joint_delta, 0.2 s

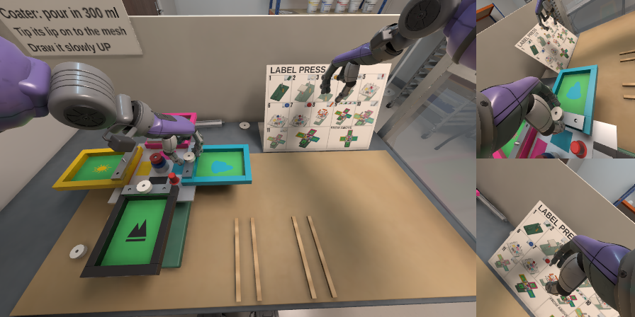R joints 143 59 -110 86 94 -54 14, 618 -304 229, 0 0 -100, 97 25 0, 39, tips 15 20 124, 24 73 125, 6 74 125, -10 40 66. L joints 162 48 -143 126 85 -25 28, 455 115 153, -1 0 -100, -67 75 0, 31, tips 15 -24 124, 23 -70 125, 7 -70 126, -10 -40 66. Torso joints 389. Base. Head -2 50. Camera 177 -4 465, 65 -3 -76, -4 -100 0

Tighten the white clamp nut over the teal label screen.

R502500501500500499500501t500499500i500500500m500500500r500500500 L433531603553288337834499t500500500i500500500m500501499r500500501 T499 B500500500
